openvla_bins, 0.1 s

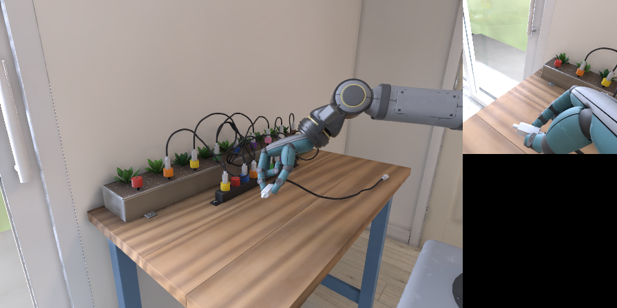R 73 61 514, -27 94 -19, -83 -12 54, 2, tips 12 30 104, 13 51 105, 5 38 53. Base. Camera 354, -1 -95 -30

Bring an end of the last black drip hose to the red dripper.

118 118 132 140 122 120 0 128 128 128 128 128 128 128 128 128 128 128 128
